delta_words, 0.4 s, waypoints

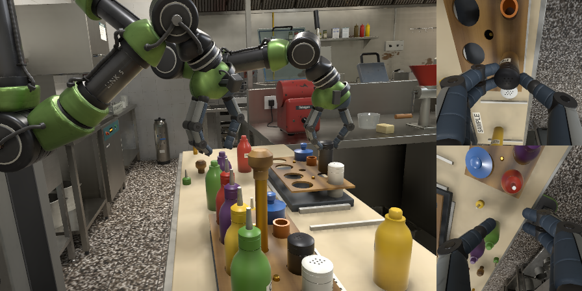R -10 131 573, 0 100 0, -82 0 -57, 38, tips 0 -28 145, 12 27 147, -12 26 146. L 265 185 756, -4 100 3, 100 4 0, 25, tips 0 20 143, 12 -22 146, -12 -22 146. Base. Camera 1238, -1 23 97, 100 5 0

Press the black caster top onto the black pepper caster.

R away 1t500500500i500500500m500500501 L down 12 tipaway 0 close 15t500463478i500531486m500533484 B500500500
